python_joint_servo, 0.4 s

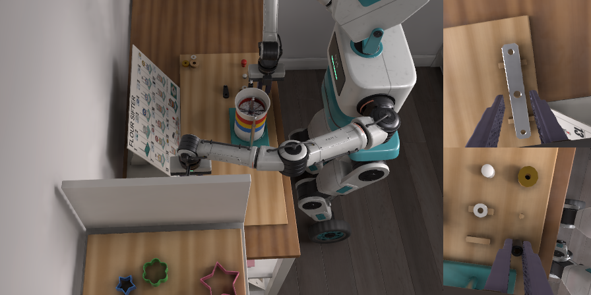R joints 116 24 -125 121 -79 59 -4, 351 -96 36, 0 0 -100, -100 0 0, 17. L joints 94 25 -105 42 103 -84 -74, 631 289 64, 0 -1 -100, 100 0 0, 41. Torso joints 327. Base. Camera 602 1020 1569, -5 -50 -86, -100 5 2
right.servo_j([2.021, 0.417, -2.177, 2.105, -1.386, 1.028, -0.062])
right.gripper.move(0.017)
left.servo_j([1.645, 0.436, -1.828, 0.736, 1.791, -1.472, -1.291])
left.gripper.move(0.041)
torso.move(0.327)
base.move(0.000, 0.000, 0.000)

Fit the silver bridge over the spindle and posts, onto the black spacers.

right.servo_j([1.884, 0.496, -2.015, 2.108, -1.470, 1.188, -0.039])
right.gripper.move(0.000)
left.servo_j([1.646, 0.437, -1.828, 0.737, 1.791, -1.472, -1.291])
